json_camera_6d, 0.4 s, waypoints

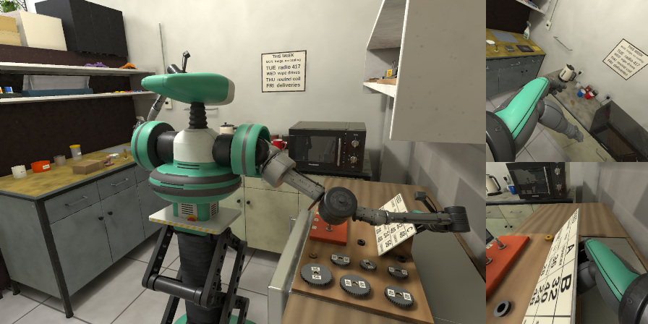R 550 242 942, -50 63 59, 53 -32 79, 53, tips 15 0 124, 15 93 126, 6 44 75, -10 40 66, -22 40 59. L -191 -379 1358, 80 24 55, 52 18 -83, 96, tips 15 12 123, 21 -106 124, 4 -106 125, -13 -107 122, -28 -104 102. Base. Camera 1409, -3 -96 -28
{"right": {"position": [0.550, 0.242, 0.942], "rotation": [-0.685, -0.706, 0.177, 0.529, -0.316, 0.787], "gripper": 0.053, "thumb": [0.015, 0.000, 0.124], "index": [0.015, 0.093, 0.126], "middle": [0.006, 0.044, 0.075], "ring": [-0.010, 0.040, 0.066], "little": [-0.022, 0.040, 0.059]}, "left": {"position": [-0.191, -0.379, 1.358], "rotation": [0.301, -0.953, -0.024, 0.520, 0.185, -0.834], "gripper": 0.096, "thumb": [0.015, 0.012, 0.123], "index": [0.021, -0.106, 0.124], "middle": [0.004, -0.106, 0.125], "ring": [-0.013, -0.107, 0.122], "little": [-0.028, -0.104, 0.102]}, "base": [0.000, 0.000, 0.000]}

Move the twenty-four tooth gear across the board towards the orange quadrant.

{"right": {"position": [0.546, 0.249, 0.946], "rotation": [-0.678, -0.717, 0.164, 0.525, -0.315, 0.790], "gripper": 0.053, "thumb": [0.015, 0.000, 0.124], "index": [0.015, 0.093, 0.126], "middle": [0.006, 0.044, 0.075], "ring": [-0.010, 0.040, 0.066], "little": [-0.021, 0.040, 0.059]}, "left": {"position": [-0.190, -0.379, 1.358], "rotation": [0.301, -0.953, -0.024, 0.519, 0.185, -0.834], "gripper": 0.096, "thumb": [0.015, 0.012, 0.123], "index": [0.021, -0.106, 0.124], "middle": [0.004, -0.106, 0.125], "ring": [-0.013, -0.107, 0.122], "little": [-0.028, -0.104, 0.102]}, "base": [0.000, 0.000, 0.000]}
